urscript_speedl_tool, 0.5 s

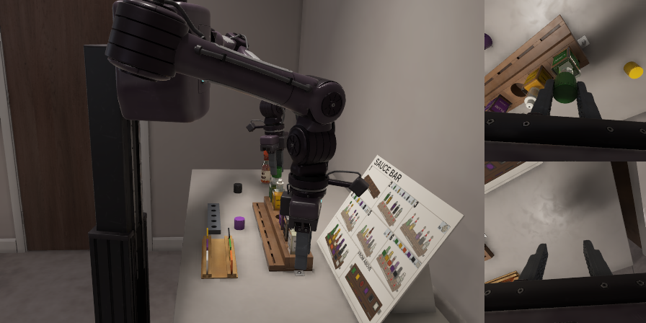R 121 375 705, 0 100 0, -25 0 -97, 50. L 126 415 1361, 11 99 -7, 58 0 81, 31. Base. Camera 1432, 1 27 96, 100 -3 0

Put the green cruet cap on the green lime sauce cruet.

speedl(in_tool([0.001, 0.000, 0.000, 0.00, 0.00, 0.00]), a=5) # right
rq_move(138) # right
speedl(in_tool([0.001, 0.000, 0.016, -0.19, 0.00, -1.58]), a=5) # left
rq_move(253) # left
set_base([0.000, 0.000, 0.000])
